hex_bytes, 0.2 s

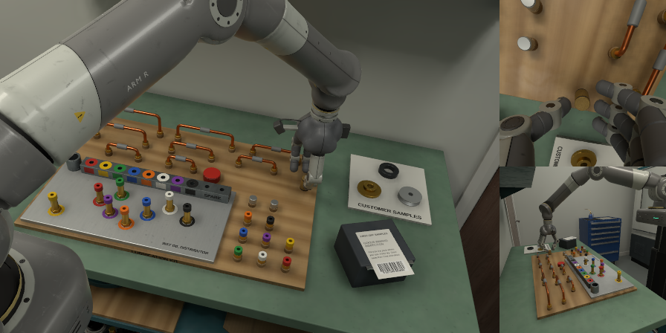R 207 697 796, 0 100 5, 0 -5 100, 32, tips 0 -29 176, 30 26 178, 0 26 178, -30 26 178. Base. Camera 758, 6 65 75, 100 -9 0

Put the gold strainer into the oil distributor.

7FC7F285E800800800C92800800800800800800800800800800800800800800800
